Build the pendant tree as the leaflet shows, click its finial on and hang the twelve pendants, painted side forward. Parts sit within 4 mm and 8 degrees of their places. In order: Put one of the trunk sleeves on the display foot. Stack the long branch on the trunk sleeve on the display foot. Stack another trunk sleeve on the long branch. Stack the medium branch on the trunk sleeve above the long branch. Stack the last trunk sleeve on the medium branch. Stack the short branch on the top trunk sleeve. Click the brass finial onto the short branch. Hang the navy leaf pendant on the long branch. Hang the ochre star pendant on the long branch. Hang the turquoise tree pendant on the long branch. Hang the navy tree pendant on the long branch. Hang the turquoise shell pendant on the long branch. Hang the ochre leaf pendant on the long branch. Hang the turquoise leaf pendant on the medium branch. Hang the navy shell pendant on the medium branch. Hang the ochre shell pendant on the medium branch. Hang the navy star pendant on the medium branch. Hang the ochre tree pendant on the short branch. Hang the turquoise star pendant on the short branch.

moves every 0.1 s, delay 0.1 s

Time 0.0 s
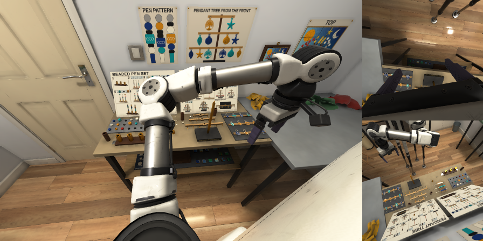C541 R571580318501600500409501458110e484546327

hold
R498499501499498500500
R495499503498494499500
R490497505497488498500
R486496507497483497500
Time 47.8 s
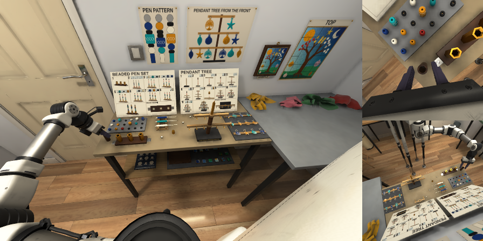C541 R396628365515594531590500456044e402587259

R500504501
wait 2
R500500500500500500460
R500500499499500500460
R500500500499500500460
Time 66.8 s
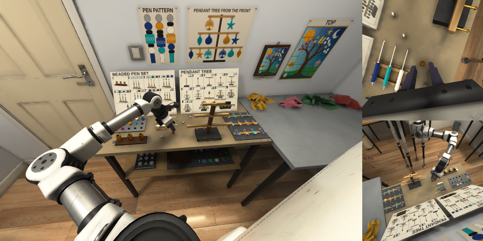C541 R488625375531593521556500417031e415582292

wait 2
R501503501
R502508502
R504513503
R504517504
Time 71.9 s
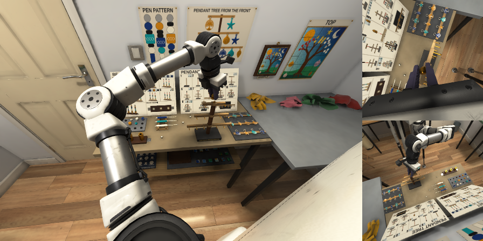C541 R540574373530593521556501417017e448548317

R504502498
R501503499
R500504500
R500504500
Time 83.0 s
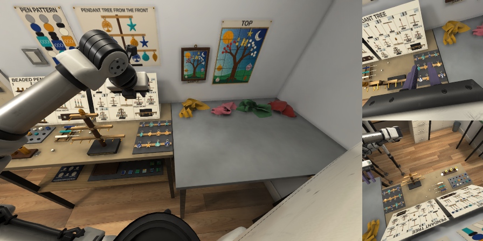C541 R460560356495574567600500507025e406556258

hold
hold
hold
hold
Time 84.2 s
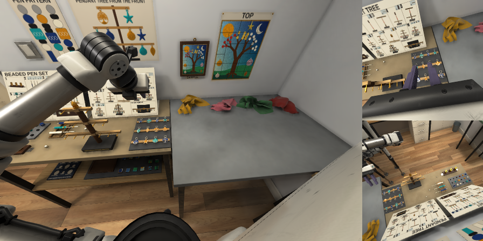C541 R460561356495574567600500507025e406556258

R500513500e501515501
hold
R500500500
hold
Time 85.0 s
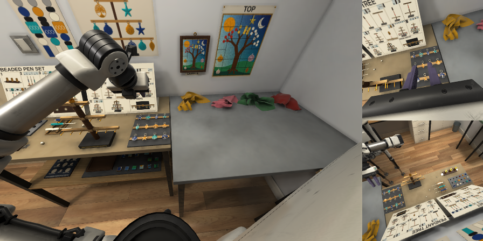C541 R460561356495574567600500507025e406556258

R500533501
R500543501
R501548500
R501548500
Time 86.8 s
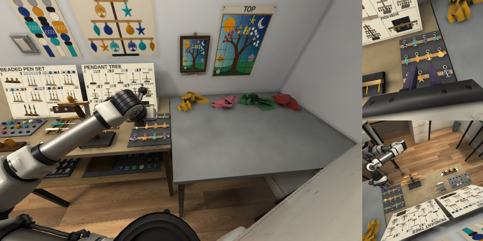C541 R460595361496581559600500507025e403569262

R502515540482500499500
R502518544481500499500
R502519546482500499500
R502519546482499498500
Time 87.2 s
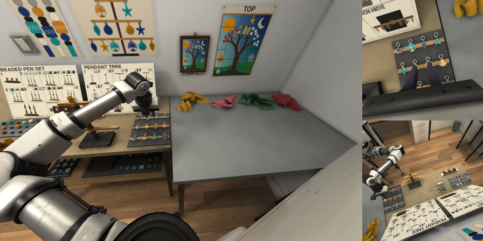C541 R461602378497594535600500507025e412565285

R502520545482499498500
R503519542483500499500
R503517535484500499500
R503514526487500500500
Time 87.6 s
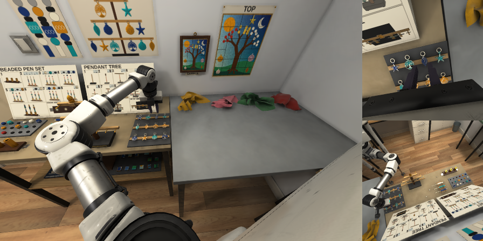C541 R463609395500600510600499508025e428566307

R502510516491500500500
R501506509495500500500
R500503504
R500501501499500500500
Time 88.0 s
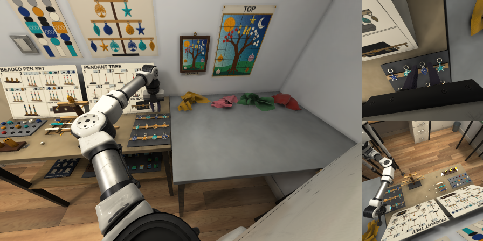C541 R464612400500600500600500508025e436567315

hold
hold
hold
R499504500
R499509499
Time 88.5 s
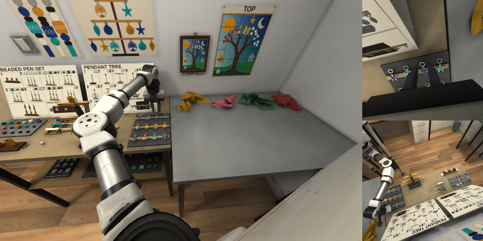C541 R464612400500600500600500508025e436567315

R499515499
R500517498
R500515498
R499510498501499500500
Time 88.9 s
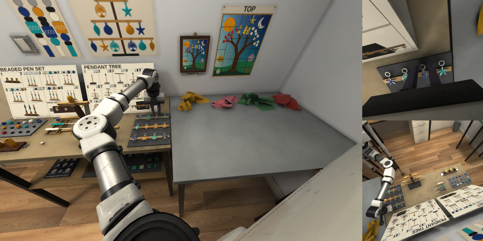C541 R463618399500600500600500507025e435570314

R499505499
hold
hold
R500500500500500500474
hold
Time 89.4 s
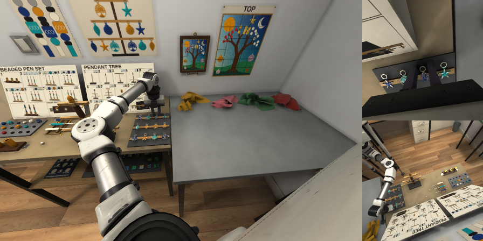C541 R463620399500600501600500508025e434571314

hold
hold
hold
hold
hold
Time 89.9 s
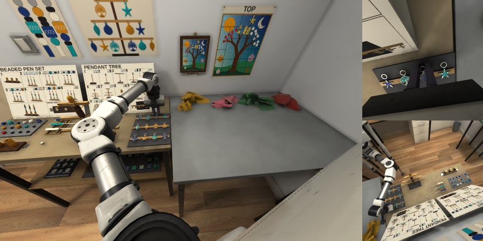C541 R463620399500600501600500508014e434571314

hold
R500492500
R499484498501500500500
R494476487505500501500e483491482
R489473475511500501500e467490466
R484470465515500501500e457491450
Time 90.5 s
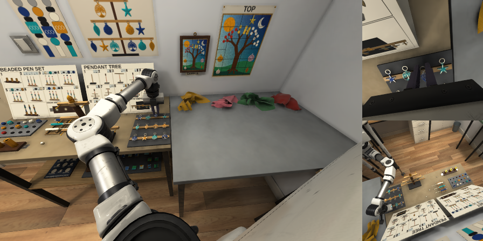C541 R461613396499600506600500508014e427567306

R482471461517500501500
R480473459518500501500
R479475457518501501500
R478477456518501501500
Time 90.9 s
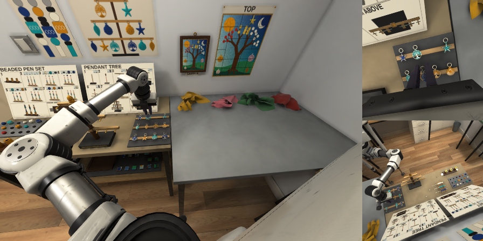C541 R455603382497596528600500508014e414565288

R476480456518500501500
R474483457517500501500
R471486457516500501500e487527428
R467491458516500501500
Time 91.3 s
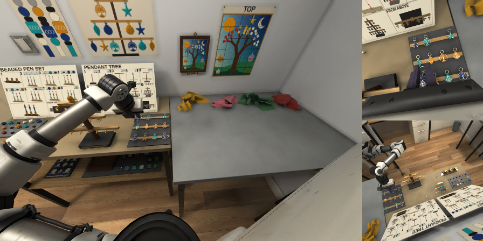C541 R445594364496585552600500508014e403569258

R464495461517500501500
R460500465517500501500
R456504469516500501500
R453508475515500502500
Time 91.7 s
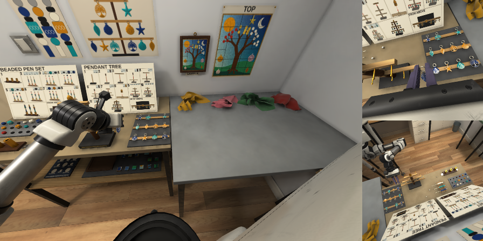C541 R429591348495570571600500508014e403586228

R451509480515500502500
R448510486516500501500
R446510490516500501500
R445510494516500502500
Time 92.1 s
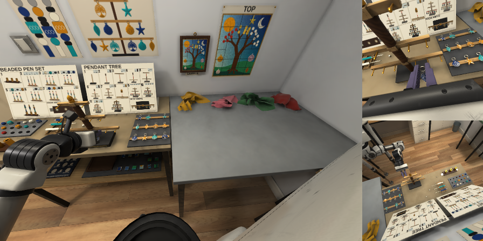C541 R406595338494550586600499508014e415612208

R445508496517500502500
R446507498517500501500
R448505500516500501500
R456503502514500502500
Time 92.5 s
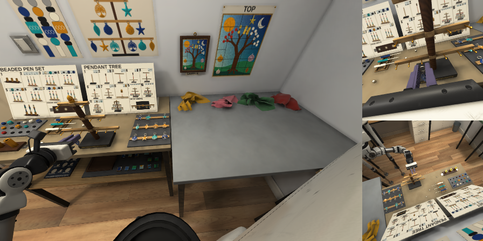C541 R383599337493528596600499507014e421627210

R464502502512499502500
R476501501508499501500
R485501500505499500500
R493500500
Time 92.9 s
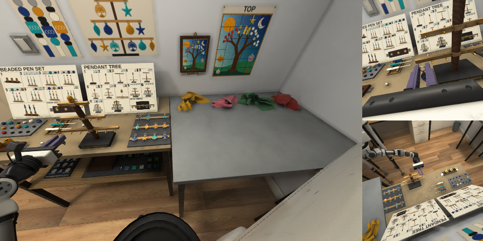C541 R370600337493514599600500507014e423633215

R498500500501500500500
hold
hold
hold
R499501504
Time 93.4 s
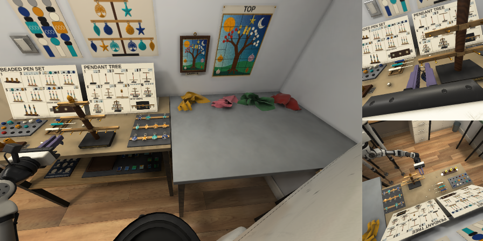C541 R368600337492512599600500508014e423633216

R498502507
R498502511
R498502513
R498502514
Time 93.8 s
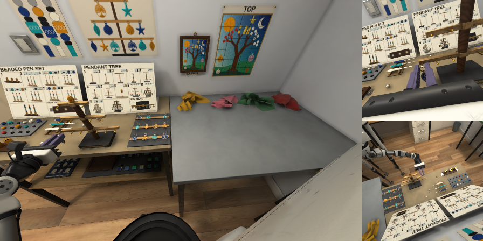C541 R368600342493512599600500508014e421632218

R498501513
R499501509
R499502504
R500502501
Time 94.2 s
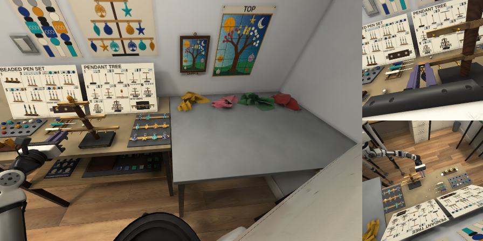C541 R367601345492512599600500508014e420632221

hold
hold
R500500500
R500500500500500500510
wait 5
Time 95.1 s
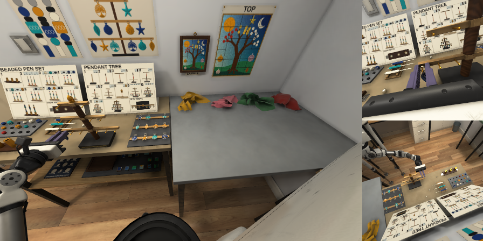C541 R367601346492512599600500508015e420632221

hold
hold
hold
hold
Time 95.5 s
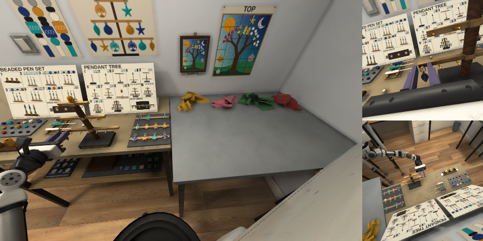C541 R367601346492512599600500508024e420632221

hold
hold
hold
hold
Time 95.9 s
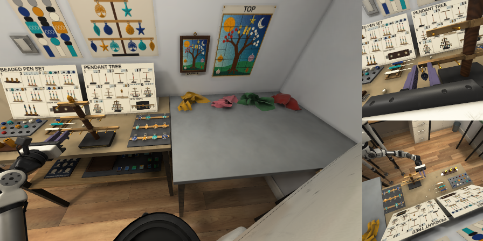C541 R367601346492512599600500508024e420632221

hold
hold
R500500494
R502499488499500500500
R507499483496500500500
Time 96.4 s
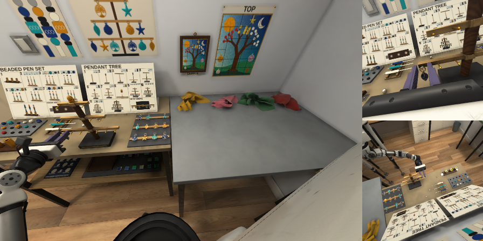C541 R367601345493512599600500508024e420632220

R514501483491500500500
R523503485486500499500
R532504489483500498500
R539505493481500498500
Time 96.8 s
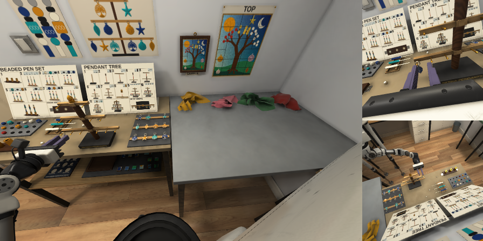C541 R375602338492527596600500508024e420625210

R543506495480500498500
R547506497480500498500
R551506499481501498500
R553506502481501498500
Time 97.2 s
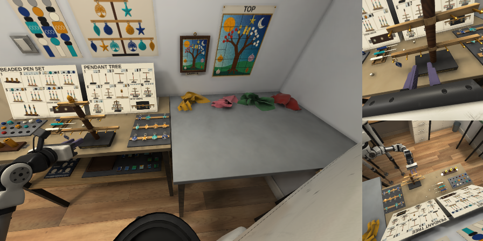C541 R393604336493552585600500508024e415611207

R553506504481500498500
R552506507481500499500
R551507509481501498500
R548507511481501498500
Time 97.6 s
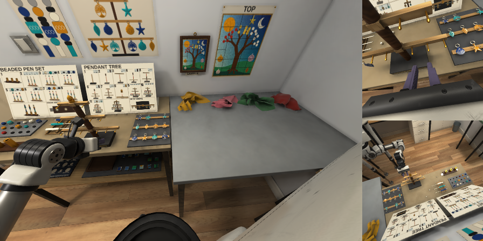C541 R415606338494573568600501508024e407594216

R546506513481500498500
R543505515481500499500
R539505516481500498500
R536506517481500498500
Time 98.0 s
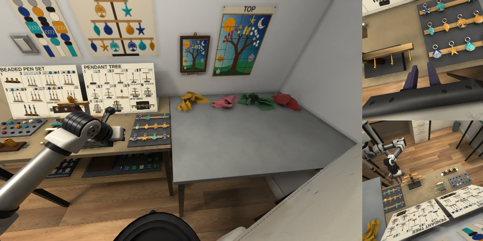C541 R434609343496589546600501508024e401578239

R533505519481500498500
R530505520481500499500
R526504521481500498500
R522504519483500498500
